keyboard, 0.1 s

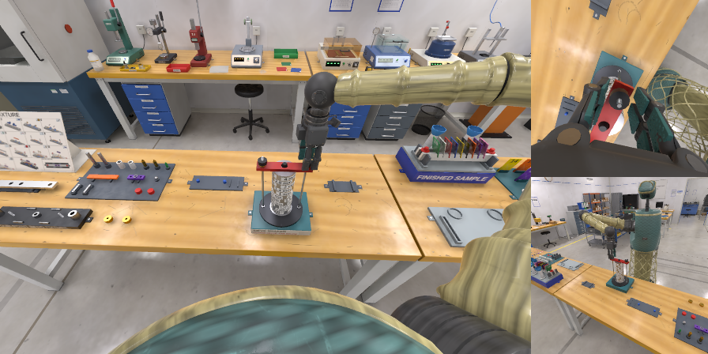R 140 462 521, 0 100 0, 10 0 -100, 43. Base. Head -15 46. Camera 782, 0 72 69, 100 0 0

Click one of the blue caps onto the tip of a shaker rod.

> a1 r17
